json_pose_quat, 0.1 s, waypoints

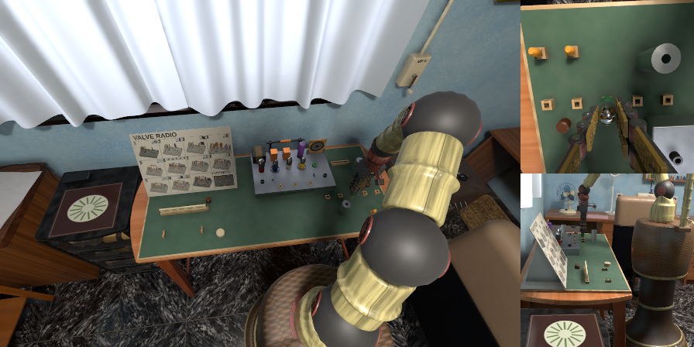R 473 -376 84, 0 1 -100, 11 99 1, 27. Base. Camera 48 170 960, 56 -13 -82, -23 -97 0
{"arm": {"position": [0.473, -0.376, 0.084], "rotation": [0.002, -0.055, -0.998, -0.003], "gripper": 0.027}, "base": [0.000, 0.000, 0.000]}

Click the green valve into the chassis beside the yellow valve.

{"arm": {"position": [0.473, -0.376, 0.100], "rotation": [0.002, -0.056, -0.998, 0.000], "gripper": 0.019}, "base": [0.001, 0.000, 0.000]}
